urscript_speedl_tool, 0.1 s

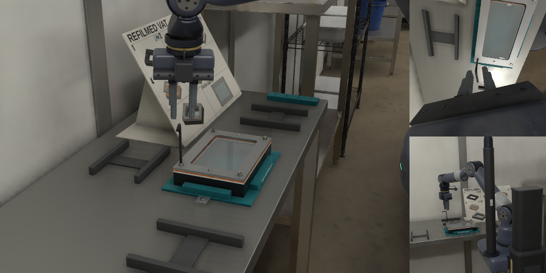R -46 357 929, -4 100 5, 100 4 6, 23. Base. Camera 1382, 0 40 91, 100 1 0

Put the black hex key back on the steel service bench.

speedl(in_tool([-0.005, 0.029, -0.009, 0.36, 0.60, -1.59]), a=5)
rq_move(201)
set_base([0.000, 0.000, 0.00])
